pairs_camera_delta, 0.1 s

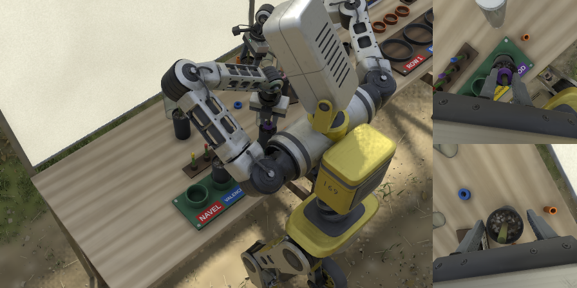R 114 -294 1725, -25 68 69, -35 -73 59, 80. L 165 -71 1475, 8 51 86, 94 24 -23, 27. Base. Camera 1261, -3 -62 -78

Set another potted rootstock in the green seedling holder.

R: position x=+0 y=+2 z=+2 grip=-19 | L: position x=+0 y=+8 z=+9 rotation rx=+0.1 ry=+0.0 rz=+0.0 grip=-3 | base forward=+0 left=+0 turn_left=+0.0
